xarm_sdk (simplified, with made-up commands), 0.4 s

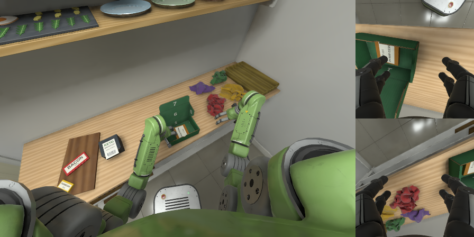R 487 -378 1017, 24 9 -97, 0 100 9, 110, tips 18 -63 147, 18 63 147, -18 63 147, -18 -63 147. L 428 23 988, 23 -10 -97, -38 90 -19, 111, tips 19 64 147, 18 -64 147, -18 -63 147, -18 63 146. Base. Camera 104 -10 1661, 56 -7 -83, -13 -99 0
right.set_servo_cartesian([487.4, -377.7, 1016.7, 174.8, 13.9, 178.7])
right.set_gripper_position(739)
right.move_thumb(18.4, -62.7, 146.7)
right.move_index(18.4, 62.9, 146.7)
right.move_middle(-18.4, 62.9, 146.8)
right.move_ring(-18.4, -63.1, 146.6)
left.set_servo_cartesian([428.1, 23.4, 988.3, -169.2, 9.5, -155.3])
left.set_gripper_position(751)
left.move_thumb(18.7, 63.8, 146.6)
left.move_index(18.4, -63.5, 146.5)
left.move_middle(-18.4, -63.2, 146.6)
left.move_ring(-18.4, 63.0, 146.2)
base.move(0.0, 0.0, 0.0)

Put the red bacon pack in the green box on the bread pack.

right.set_servo_cartesian([487.1, -377.7, 1016.9, 174.8, 14.0, 178.6])
right.set_gripper_position(738)
right.move_index(18.4, 62.3, 146.6)
right.move_middle(-18.4, 62.9, 146.9)
right.move_ring(-18.4, -62.1, 147.1)
left.set_servo_cartesian([431.6, 118.9, 983.9, -169.1, 12.2, -151.7])
left.set_gripper_position(753)
left.move_thumb(18.7, 64.8, 146.7)
left.move_index(18.4, -63.4, 147.2)
left.move_middle(-18.4, -63.3, 146.5)
left.move_ring(-18.4, 63.0, 146.1)
base.move(-0.1, 0.0, 0.0)
